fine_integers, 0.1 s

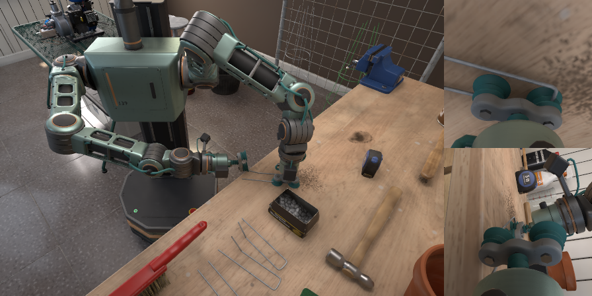R 432 387 37, -10 99 -8, -3 8 100, 40. L 481 496 -10, 17 -1 -99, 14 99 1, 40. Camera 976 326 614, -72 -2 -69, -2 100 0
43169,38742,3692,1326,-22629,-20945,4000,48148,49574,-1034,2096,29659,0,4000

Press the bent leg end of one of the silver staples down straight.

43309,38993,3184,1145,-22812,-20584,4000,48261,49377,-3139,2084,29687,-121,4000
